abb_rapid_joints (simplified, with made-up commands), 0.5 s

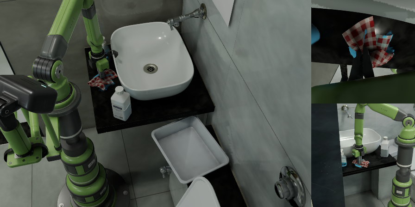R joints -60 62 115 -1 4 37, 173 299 709, 0 0 -100, 37 -93 0, 4. Camera 173 -875 1847, 14 63 -76, 97 -23 -1
MoveAbsJ [-59.9,61.8,115.0,-0.6,4.1,36.8], v10, fine, tool0;
g_MoveTo 3.6;

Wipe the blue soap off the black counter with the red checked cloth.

MoveAbsJ [-60.1,44.7,120.8,-4.0,17.0,33.9], v200, fine, tool0;
g_MoveTo 5.9;
